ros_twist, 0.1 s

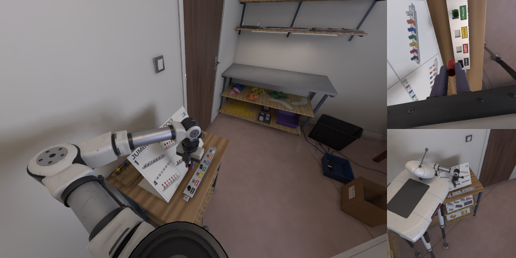R 593 -91 136, -6 5 -100, -62 -78 0, 15. Base. Camera 251 -21 677, 72 -19 -66, -25 -97 0

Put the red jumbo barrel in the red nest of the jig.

twist: {linear: {x: -0.052, y: -0.037, z: -0.164}, angular: {x: 0.00, y: 0.00, z: -0.15}}
gripper: {position: 0.000}
cmd_vel: {linear: {x: 0.000, y: 0.000}, angular: {z: 0.00}}
